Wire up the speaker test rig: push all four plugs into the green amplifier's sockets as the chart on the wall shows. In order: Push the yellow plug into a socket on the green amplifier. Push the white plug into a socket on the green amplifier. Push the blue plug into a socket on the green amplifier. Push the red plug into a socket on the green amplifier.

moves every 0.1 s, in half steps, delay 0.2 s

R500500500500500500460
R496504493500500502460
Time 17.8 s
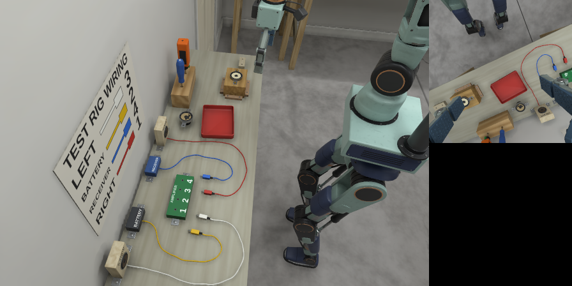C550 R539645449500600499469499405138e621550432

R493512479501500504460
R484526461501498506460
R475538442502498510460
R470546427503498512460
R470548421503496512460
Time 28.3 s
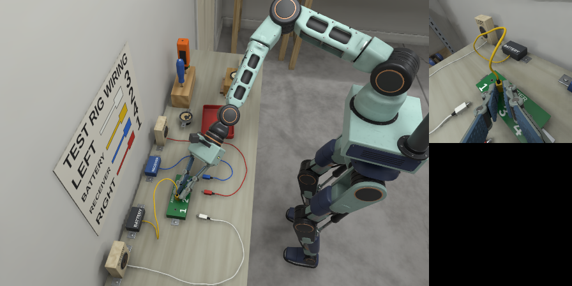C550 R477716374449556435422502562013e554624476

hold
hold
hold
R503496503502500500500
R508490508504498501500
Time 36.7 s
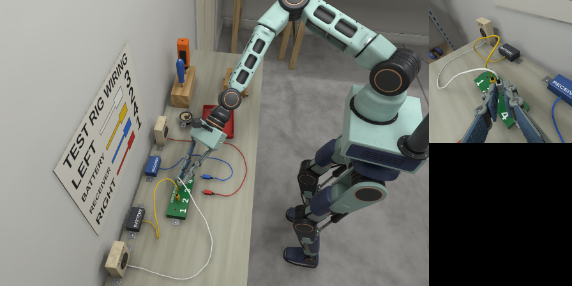C550 R478709383450558436421499561012e560619483

hold
hold
R500500500
hold
R501504498
R505508497
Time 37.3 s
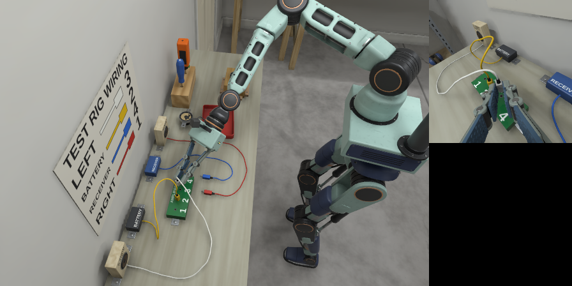C550 R477710383449557435421500562012e560620483

R507516494
R507520494
R503522497
R502520500
R502522501
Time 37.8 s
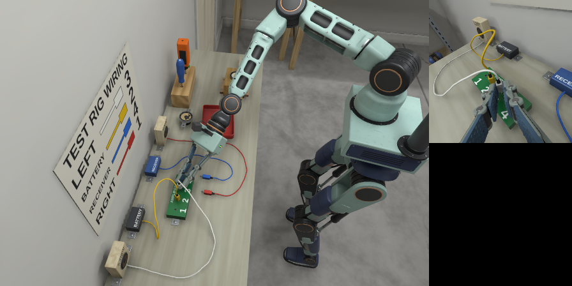C550 R478714382449556435422500562012e559623483

R500526502
R500528500
R500530500
hold
hold
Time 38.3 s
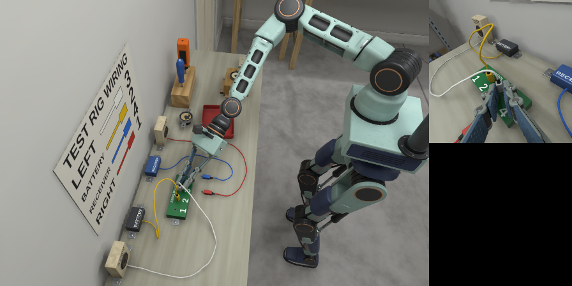C550 R478716382448554434421500562012e559628485

R502512500
R502502500
R502498500
R502496500
hold
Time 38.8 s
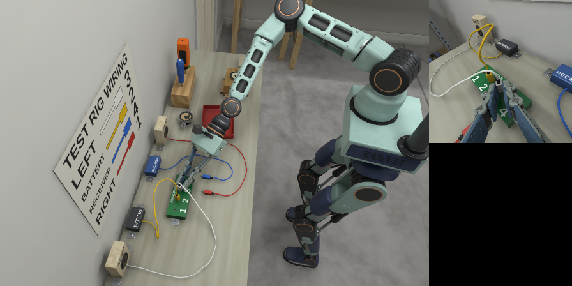C550 R478716382449556435422500562012e559625483

hold
R502496500500500500520
hold
hold
R500500502
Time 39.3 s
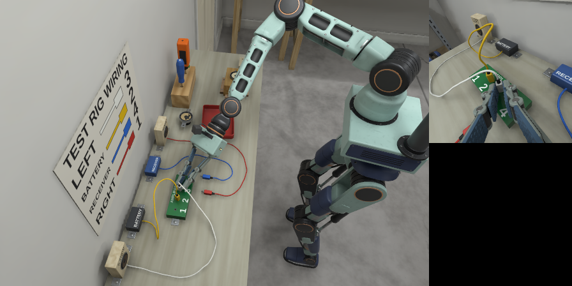C550 R478716382449556435422500562020e559625483

hold
hold
R500496502
R506488509502498501500
R514478517507494502500
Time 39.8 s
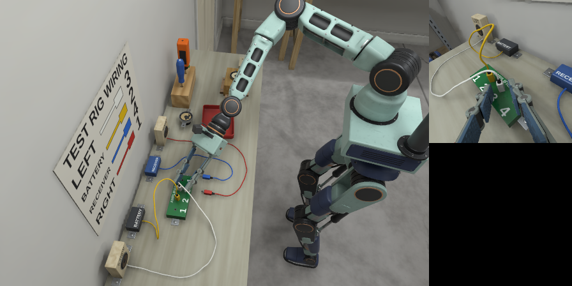C550 R479716383449556435422500562032e559624483

R521466526511490503500
R525462527518484506500
R529464518525478510500
R529472507530472511500
R529476501536466512500
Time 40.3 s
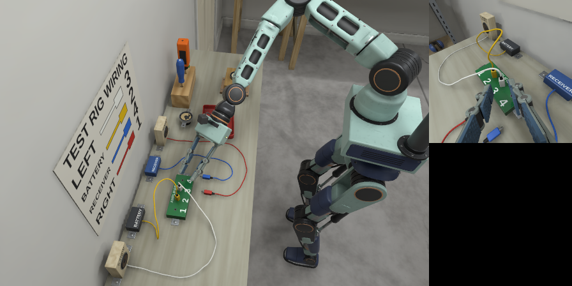C550 R485707388453563438415488551032e564609483

R528478497538464513500
R528480495539464515500e508426442
R528480495539466515500e512432439
R530480497538466513500e517432434
R530482495538466513500e518436432
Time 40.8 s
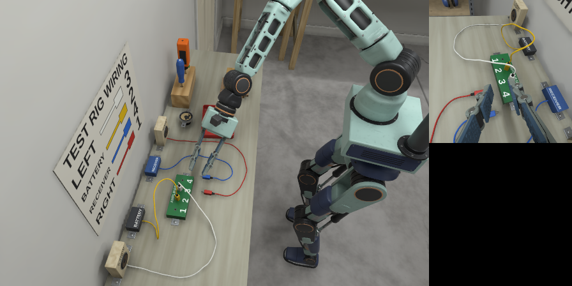C550 R493701388463577449408464512032e567589469

R528486497541464515500
R523494501541464515500
R519502503538464513500
R516508508538466513500
R513512511539466515500
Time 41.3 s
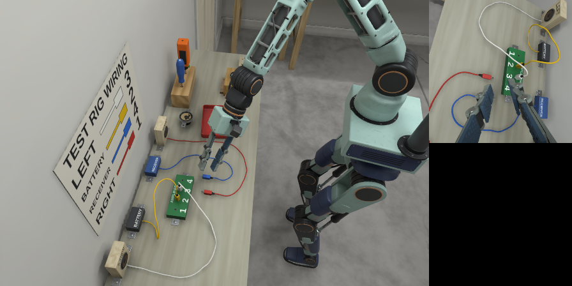C550 R500699388466588467417455466032e571574450

R513512509539466515500
R513514511541466515500
R513514511541466515500
R513516511539466515500e522490404
R511518510536466514500e516500416
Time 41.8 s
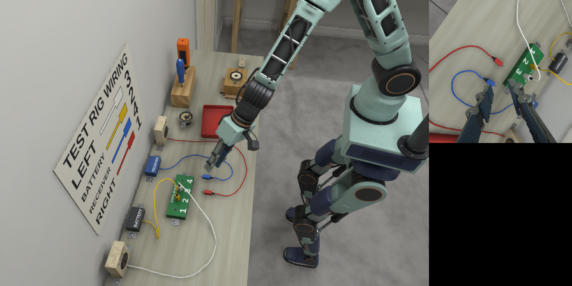C550 R503702392460591489442465427032e576567425

R506524509536468512500e506510431
R501530506536470514500
R495536503534470514500
R487538499532472513500
R489530499523478511500
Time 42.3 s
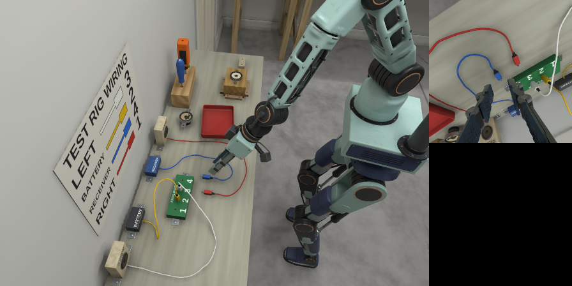C550 R504709394450586505471489405032e575571409

R495518497514486507500
R498508500507494502500
hold
hold
hold
